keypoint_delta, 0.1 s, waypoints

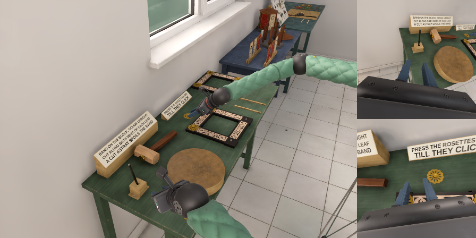R 67 841 1255, -69 67 28, 37 0 93, 34. L -63 694 590, -44 61 65, 83 0 56, 30. Base. Camera 1688, 0 57 82, 100 1 0

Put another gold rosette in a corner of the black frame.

R494504524500499505503499504 L500500500500500499500500499 B500500500
